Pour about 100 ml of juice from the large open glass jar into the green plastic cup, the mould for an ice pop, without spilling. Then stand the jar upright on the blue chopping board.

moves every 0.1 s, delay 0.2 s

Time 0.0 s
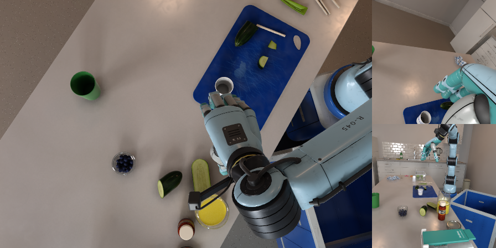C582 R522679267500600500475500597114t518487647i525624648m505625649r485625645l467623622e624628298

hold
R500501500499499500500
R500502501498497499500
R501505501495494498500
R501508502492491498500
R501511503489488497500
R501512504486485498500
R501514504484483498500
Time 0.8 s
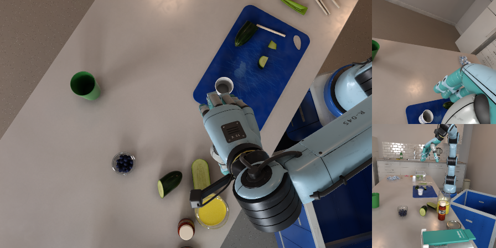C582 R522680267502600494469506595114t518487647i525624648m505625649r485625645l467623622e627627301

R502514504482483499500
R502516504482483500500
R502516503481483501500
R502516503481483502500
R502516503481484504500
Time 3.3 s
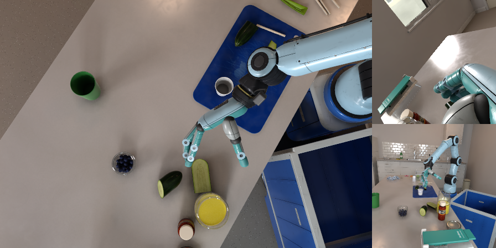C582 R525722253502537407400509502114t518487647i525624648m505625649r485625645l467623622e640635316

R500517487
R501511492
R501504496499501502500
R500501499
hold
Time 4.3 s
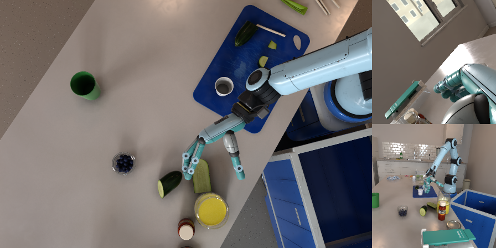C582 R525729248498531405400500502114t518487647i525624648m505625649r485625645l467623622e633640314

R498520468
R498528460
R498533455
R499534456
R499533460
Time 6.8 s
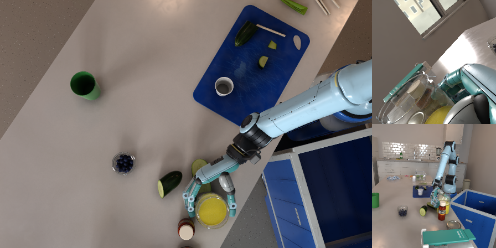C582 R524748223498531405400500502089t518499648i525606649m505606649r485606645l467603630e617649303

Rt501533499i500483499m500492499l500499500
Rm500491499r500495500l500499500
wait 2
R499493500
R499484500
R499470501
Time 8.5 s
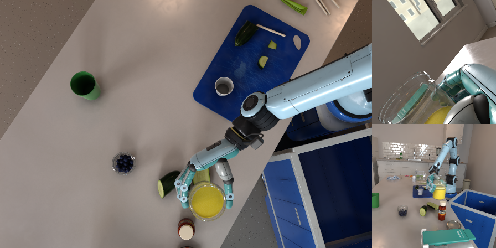C582 R515719237496533406400505506087t517501648i525605649m504606649r485607645l467602630e632637312

R461498564498506483500
R461499564498506481500
R461499564498506480500
R461499564498506480500t506532499i499483499
R461499565498506480500
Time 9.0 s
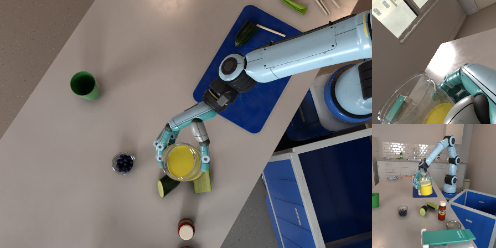C582 R499718262496531405405528513087t516501648i525605649m504606649r485607645l467602630e622635316

R461500565497506480500
R460501564497506480500
R458505561496506480500
R455510557495505479500
R452519549495504478500
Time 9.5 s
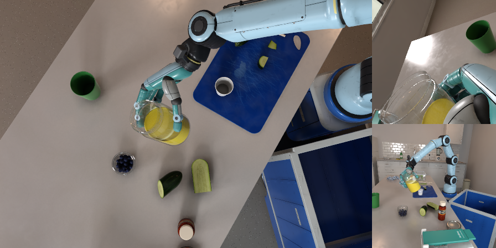C582 R484719287497528404417553518087t518502648i524606649m504606649r485607645l467602630e607637324

R450527539495504478500
R452532529495503480500
R457533520495502482500
R463530515496502485500
R469525510497502487500
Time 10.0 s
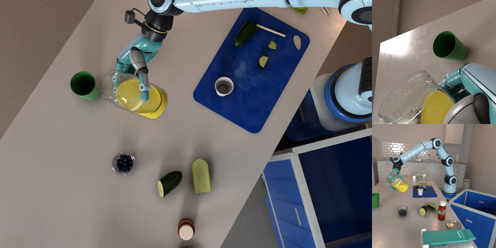C582 R465729303500522402436575517087t518502648i524606649m504607649r485607645l467602630e584649333

R477519507498501490500t504530499i500480500
R483513505498501493500
R490507503
R495503502499501497500
hold
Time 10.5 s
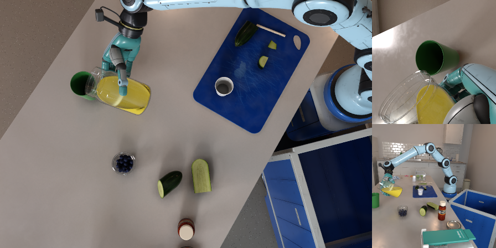C582 R456736306501519402446583515087t518503648i524607649m504607649r485608644l467603630e572658336

hold
Rt503529498
hold
hold
hold
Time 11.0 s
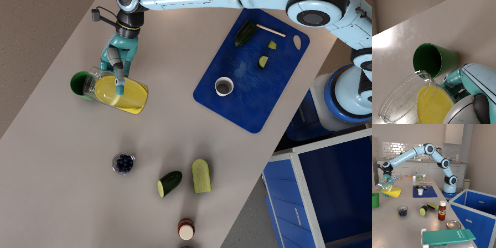C582 R455737306501518402448584515086t518503648i524607649m504607649r485608644l467603630e571659336

R501497499
hold
hold
hold
Rt502529499m500489499l500499500
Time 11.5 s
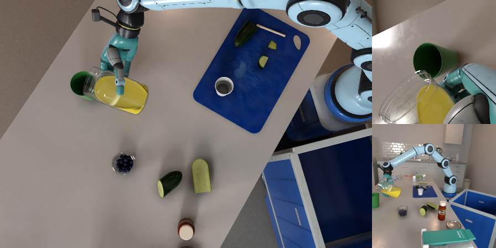C582 R455737306501518402448584515086t518503648i524607649m504607649r485608644l467603630e571659336

hold
hold
R499498501499499496500
R497499502499499493500
R495500503498499490500
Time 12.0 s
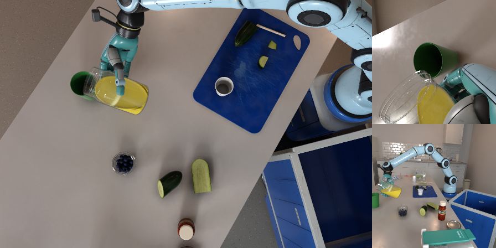C582 R455737306501518402448584515086t517503648i524607649m504607649r485608644l467602630e571659336

R495499502497499489500
R494498502496499487500
R495496502496500487500
R496495502497500488500
R498494501497500491500m501489499l499499500
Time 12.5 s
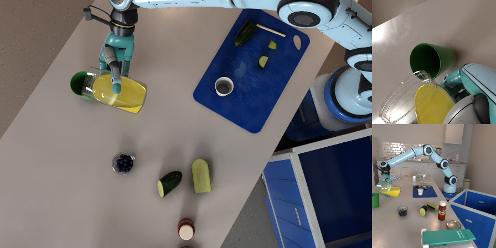C582 R453737307505514401461591511086t517503648i524607649m504607649r485608644l467603630e566664337

R499495500498500493500
hold
R500497500499500497500
R500497500
R500497500499500498500
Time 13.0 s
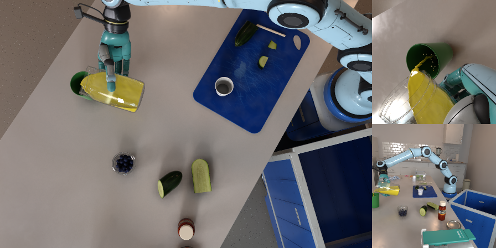C582 R452736307505511401469595509086t518503648i524607649m504607649r485608644l467602630e563666338

hold
R500497500500500498500
R500497500500500498500
hold
R500497500499500498500
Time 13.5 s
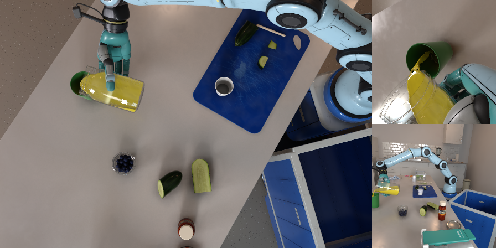C582 R452735307506510401471595508086t518503648i524607649m504607649r485608644l467602630e563667338

R500497500499500498500
R500497500499500497500
hold
hold
R501498500500500498500
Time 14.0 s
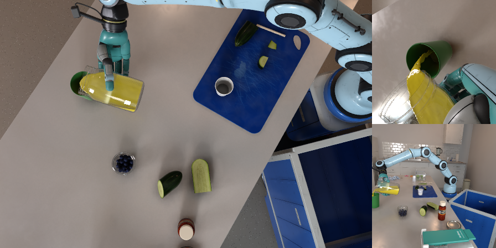C582 R452735307506509401473596507086t518503648i524607649m504607649r485608644l467602630e562667338

Rt502532498i500480499m500490499r500495500l501498500
R500497500500500498500
R500497500499500498500
hold
R500497500499500498500
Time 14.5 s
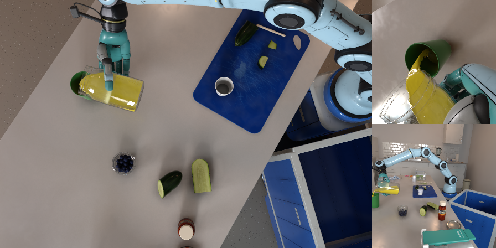C582 R452734307506509401475597507086t518503648i524607649m504608649r485608644l467602630e562668338

hold
hold
R501500500501500503500
R502504500503500508500
R503507500504500513500
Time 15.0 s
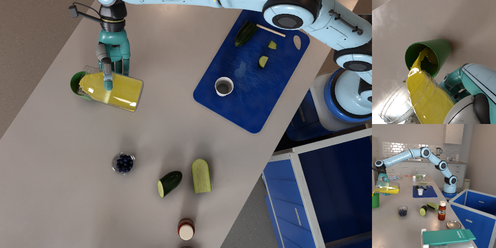C582 R452734307506508401476597507086t518503648i524607649m504608649r485608644l467602630e561668338

R505508499505500516500
R508505498505500517500
R510500498505500517500
R509498498504500512500
R506498499
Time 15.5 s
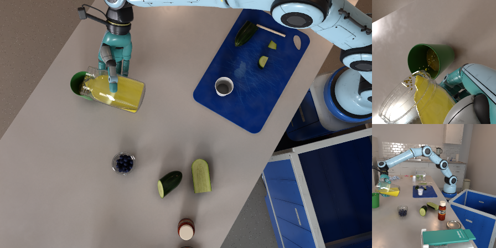C582 R454737306504515401456589512086t517503648i524607649m504608649r485608644l467602630e567662337

hold
hold
hold
hold
hold
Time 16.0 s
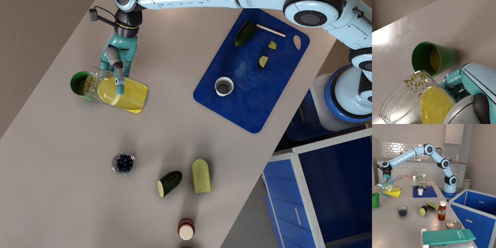C582 R455737306503517402450586514086t517503648i524607649m504608649r485608644l467602630e570660336

hold
hold
hold
hold
hold
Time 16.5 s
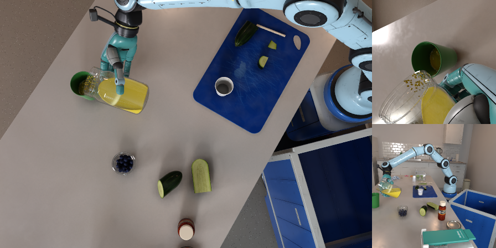C582 R455737306503517402451586514086t517503648i524607649m504608649r485608644l467602630e570660336

R506496498500500501500
R514493496501501503500
R525488493502501506500
R536484490503501509500
R548481487504500512500
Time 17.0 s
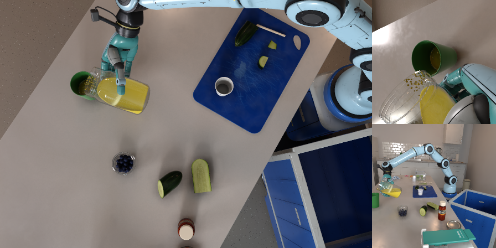C582 R458736305502518402448584515086t517503648i524607649m504608649r485608644l467602630e574657335

R557478485504500514500
R564477486505500516500
R568478488505500517500
R571482494506500518500t504531498l500499501
R573486499506499519500
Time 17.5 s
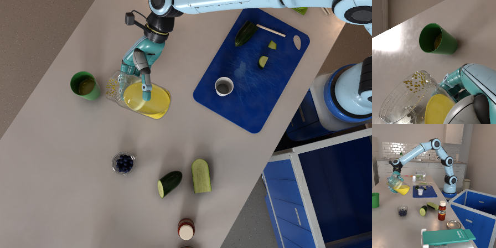C582 R477729300497523403434573519086t517503648i524607649m504608649r485608644l467602630e597641330

R573491506507499520500e571476489
R573494510507499521500
R572496514507500521500
R573497515506499521500
R572498516506499521500
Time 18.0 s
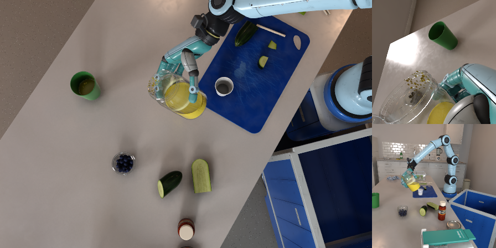C582 R508725302489530405415547525086t517503648i524607649m504608649r484608644l467602630e626632325

R572499517506499521500
R572499517506499521500
R572500517506499520500
R570502516505499518500
R567506515505499516500
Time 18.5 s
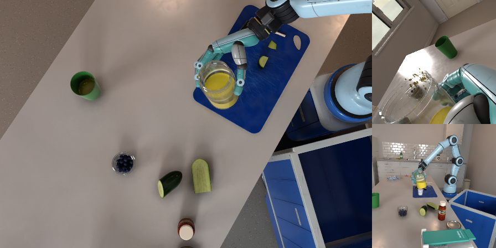C582 R533725308480533408406520527086t517503648i524606649m504607649r484608644l467602630e650632318

R558515513503499512500
R547525511502499508500
R533536508
R522542505
R513542503
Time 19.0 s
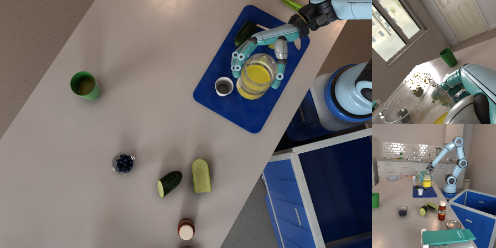C582 R557731314473534410404500528086t517502648i524606649m504607649r484608644l467602630e658635312

R507536501500499500500
R504527501
R502519501
R501510501
Rt504532499r501496500l500501500
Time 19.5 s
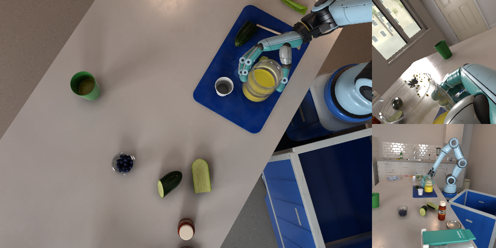C582 R562746315474533409404499527086t517502648i524606649m504607649r484608644l467602630e648639321

hold
hold
R500501500t503525500i500486500m501493500r500497500
Rt501508500i500495500m500498500r500499500
R500501500500500500500t499500500i500501500m500501500r500501500
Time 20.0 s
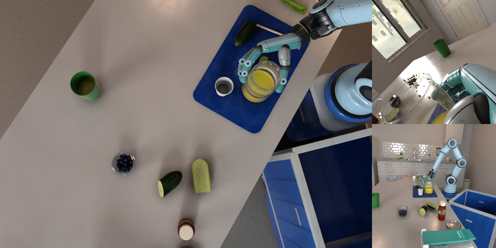C582 R562747315474534409404499527087t518502648i524606649m504607649r485608644l467603630e647639322

Rt499500500l500501500
Rt499500500i500501500m500501500r500501500
Rt500500501i500501500m500501500r500501500l500501500
Rt500498500i500503500m500503500r500503500l500503499
Rt500494500i500508500m500506500r500507500l500508497
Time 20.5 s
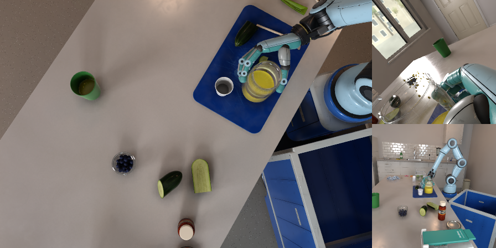C582 R562748315474534409404499527091t518499648i524608649m504609649r485609644l466604630e647639322

Rt500492500i500508501m500509500r500509500l500513495
Rt500495500i500507500l500511496
Ri501503500
hold
R500499500t500499500i500502500m501502500r501503500l500502499
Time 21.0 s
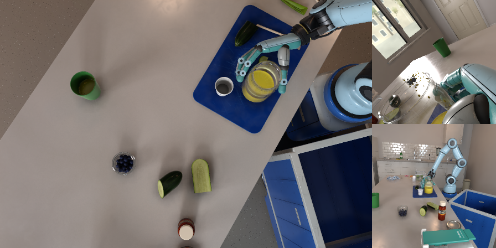C582 R562748315474534409404499527108t518492648i524619649m504618649r485619645l466618625e647639322

R502495504t500495499m501506500r501506500l500505497
R503490511i500503500r500506500l500505497
R506482521i500504499m500504500
R508476530r500501500
R510473536
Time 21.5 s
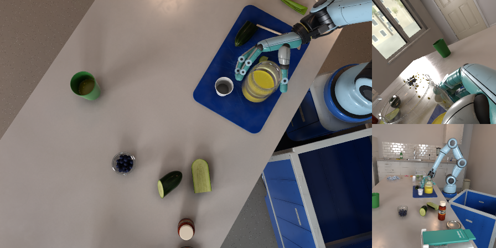C582 R562745318474534409404499527114t518488647i525624649m505624649r485625645l467620624e648638321

R511475538
R510480533
R507485525
R504492515
R502496508
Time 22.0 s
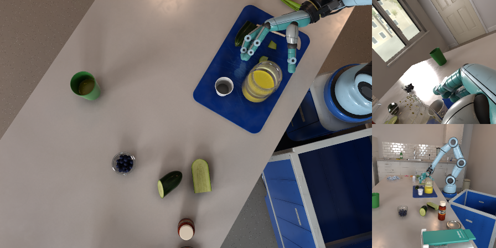C582 R566736331474534410404499528114t518488647i525620650m505625649r485625645l467620624e650636320

hold
hold
hold
hold
hold
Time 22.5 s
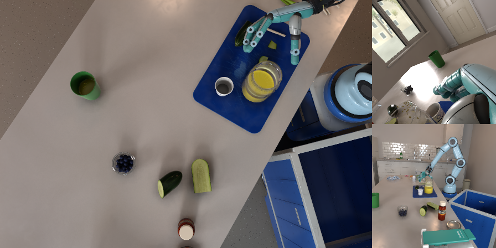C582 R567735333474534409404499527114t518488647i525620650m505625649r485625645l467620624e649636321

hold
hold
hold
hold
hold
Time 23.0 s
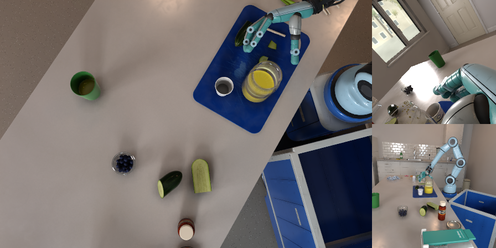C582 R567735333474534409404499527114t518488647i525620650m505625649r485625645l467620624e649636321

hold
hold
hold
hold
hold
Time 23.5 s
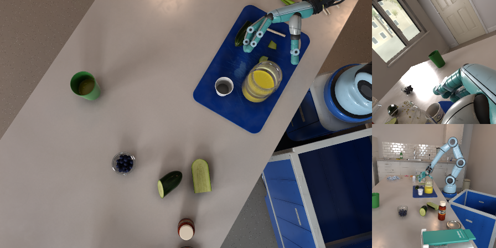C582 R567735333474534409404499527114t518488647i525620650m505625649r485625645l467620624e649636321

hold
hold
hold
hold
hold
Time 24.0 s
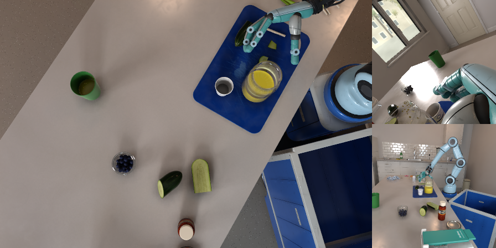C582 R567735333474534409404499527114t518488647i525620650m505625649r485625645l467620624e649636321

hold
hold
hold
hold
hold
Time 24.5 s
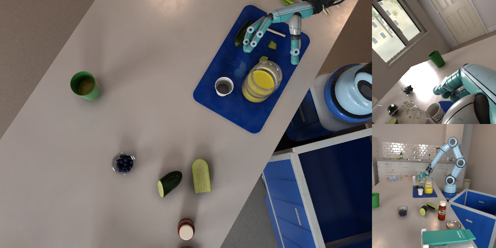C582 R567735333474534409404499527114t518488647i525620650m505625649r485625645l467620624e649636321

done
